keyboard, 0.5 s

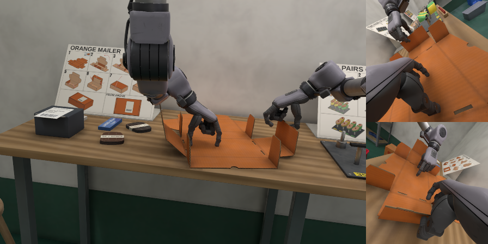R 338 304 988, -8 100 2, -97 -8 24, 27, tips 17 18 107, 24 76 110, 5 43 74, -11 40 66, -27 38 59. L 88 355 954, 1 100 -1, -98 1 -19, 49, tips 17 -2 124, 24 -89 126, 5 -43 69, -11 -40 62, -27 -38 55. Base. Camera 371, 2 29 96, 100 -6 0

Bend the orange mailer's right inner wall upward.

R> d57 f46 w6 thumb -1 -2 1 L> x14 thumb 0 1 0 ring 0 -1 1 little 0 1 1
